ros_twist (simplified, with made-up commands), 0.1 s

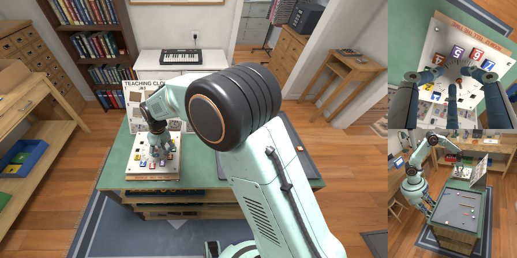R 419 360 105, -2 7 -100, 9 99 6, 38, tips 0 -27 147, 23 13 147, -24 14 146. Base. Head 0 50. Camera 47 210 702, 64 0 -77, 0 -100 0

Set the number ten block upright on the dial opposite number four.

twist: {linear: {x: 0.028, y: -0.269, z: 0.001}, angular: {x: -0.05, y: -0.01, z: -0.35}}
gripper: {position: 0.038}
thumb: {thumb_x: 0.000, thumb_y: 0.000, thumb_z: 0.000}
index: {index_x: 0.000, index_y: 0.000, index_z: 0.000}
middle: {middle_x: 0.000, middle_y: 0.000, middle_z: 0.000}
cmd_vel: {linear: {x: 0.000, y: 0.000}, angular: {z: 0.00}}
head: {pan: 0.00, tilt: 0.00}
